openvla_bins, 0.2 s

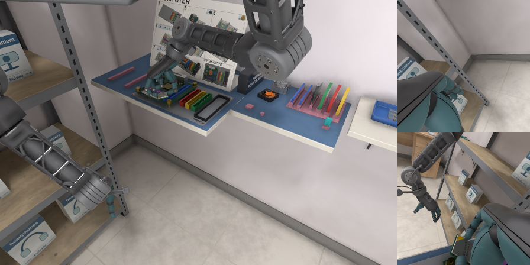R -125 -125 837, 6 85 53, -97 16 -15, 19, tips 17 23 107, 17 69 108, 7 45 64, -10 42 58. L -308 242 851, 0 77 63, 34 60 -73, 96, tips 15 12 123, 21 -106 124, 4 -106 125, -13 -107 122. Camera 1364, 0 -77 -64

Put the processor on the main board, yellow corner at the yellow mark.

118 122 135 135 162 160 10 128 128 128 128 128 128 128 128 128 128 128 128 128 128 128 128 128 128 255 128 128 128 128 128 128 128 128 128 128 128 128
